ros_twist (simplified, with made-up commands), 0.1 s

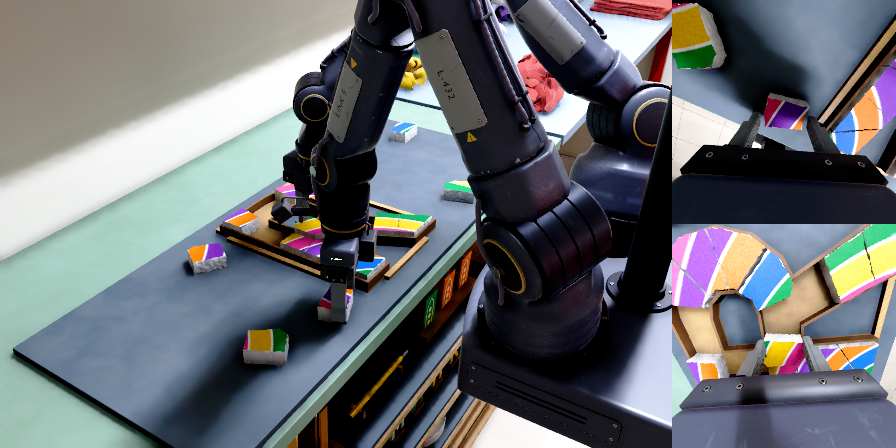R 483 36 55, 0 0 -100, -100 1 0, 52. L 344 175 41, 0 0 -100, 40 -92 0, 67. Base. Camera -104 866 675, 47 -71 -52, -83 -55 -1

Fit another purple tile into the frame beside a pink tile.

right_twist: {linear: {x: 0.004, y: -0.001, z: -0.026}, angular: {x: 0.00, y: 0.00, z: 0.00}}
right_gripper: {position: 0.048}
left_twist: {linear: {x: 0.000, y: 0.000, z: 0.000}, angular: {x: 0.00, y: 0.00, z: 0.00}}
left_gripper: {position: 0.049}
cmd_vel: {linear: {x: 0.000, y: 0.000}, angular: {z: 0.00}}
